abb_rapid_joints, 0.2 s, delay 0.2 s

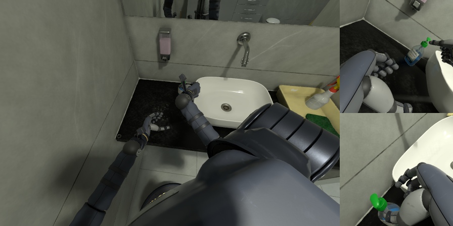R joints -3 14 7 108 -42 -68 132, 506 -481 926, 82 -29 -49, -33 -94 0, 32, tips 16 15 124, 15 81 125, 7 43 69, -10 41 61, -22 40 55. L joints 21 4 -63 83 28 -16 68, 416 -239 874, -19 -91 -37, -98 21 0, 72, tips 15 -3 125, 21 -91 125, 4 -90 125, -13 -91 122, -27 -91 109. Torso joints 764. Camera 107 -44 1465, 46 -35 -82, -61 -79 0
T_ROB_R: MoveAbsJ [-3.4,13.7,7.1,107.9,-42.1,-68.4,132.2], vmax, fine, tool0;
T_ROB_R: g_MoveTo 31.6;
T_ROB_R: Set_thumb [15.5,15.2,124.5];
T_ROB_R: Set_index [14.7,80.7,125.3];
T_ROB_R: Set_middle [6.7,43.0,69.0];
T_ROB_R: Set_ring [-10.1,41.4,60.8];
T_ROB_R: Set_little [-21.6,39.8,55.0];
T_ROB_L: MoveAbsJ [20.6,4.1,-62.8,82.7,28.4,-16.4,67.5], vmax, fine, tool0;
T_ROB_L: g_MoveTo 72.1;
T_ROB_L: Set_thumb [15.2,-3.2,124.7];
T_ROB_L: Set_index [21.2,-90.6,125.5];
T_ROB_L: Set_middle [3.6,-90.0,125.4];
T_ROB_L: Set_ring [-12.7,-90.9,122.0];
T_ROB_L: Set_little [-27.2,-90.6,108.7];
Set_torso [764.0];

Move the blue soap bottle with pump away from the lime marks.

T_ROB_R: MoveAbsJ [-6.5,13.8,7.8,116.6,-40.5,-72.9,128.3], vmax, fine, tool0;
T_ROB_R: g_MoveTo 33.2;
T_ROB_R: Set_thumb [14.6,13.3,124.6];
T_ROB_R: Set_index [14.6,80.0,125.4];
T_ROB_R: Set_middle [5.7,44.0,74.0];
T_ROB_R: Set_ring [-10.0,40.6,64.9];
T_ROB_R: Set_little [-21.6,39.9,57.0];
T_ROB_L: Set_thumb [15.2,-3.4,124.7];
T_ROB_L: Set_index [21.2,-91.1,125.4];
T_ROB_L: Set_ring [-12.7,-91.8,121.9];
T_ROB_L: Set_little [-27.6,-91.5,108.6];
